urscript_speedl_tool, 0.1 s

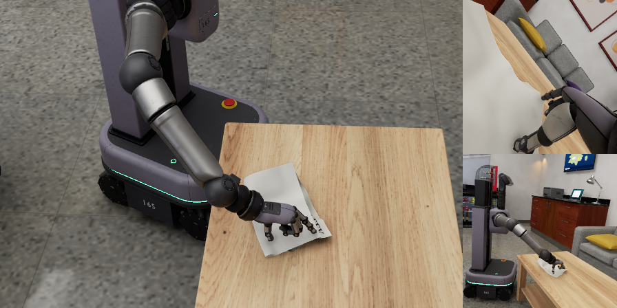R 71 1245 1121, 28 96 -2, 96 -29 -7, 57, tips 13 -7 103, 12 89 104, 6 36 62, -8 34 55. Camera 1699, -3 67 74, 100 5 0

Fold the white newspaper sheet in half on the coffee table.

speedl(in_tool([0.001, 0.016, -0.049, 0.00, 0.00, 0.00]), a=5)
rq_move(78)
set_thumb([0.000, 0.000, 0.000])
set_index([0.000, 0.000, 0.000])
set_middle([0.000, 0.000, 0.000])
set_ring([0.000, 0.000, 0.000])
